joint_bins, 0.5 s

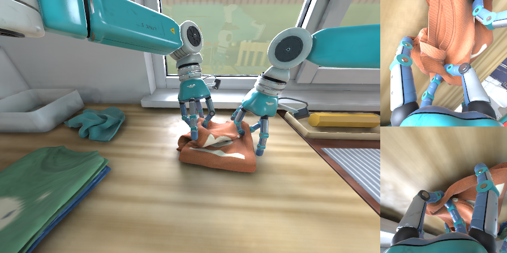R joints 59 42 -64 92 74 -77 -43, 477 -156 27, 1 18 -98, -18 97 17, 0, tips 0 -8 122, 76 0 122, 0 6 118, -76 0 122. L joints 81 6 -79 40 -72 83 -55, 472 -26 50, -37 -19 -91, -12 -96 25, 1, tips 0 9 121, 75 0 122, 0 -5 119, -83 0 119. Torso joints 399. Base. Head 0 35. Camera 165 0 267, 82 0 -58, 0 -100 0

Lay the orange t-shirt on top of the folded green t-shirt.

128 128 128 128 128 128 128 0 128 128 128 128 128 128 128 128 128 128 128 128 133 126 118 139 110 116 104 0 128 128 128 128 128 128 128 128 128 128 128 128 128 128 128 128 128 128
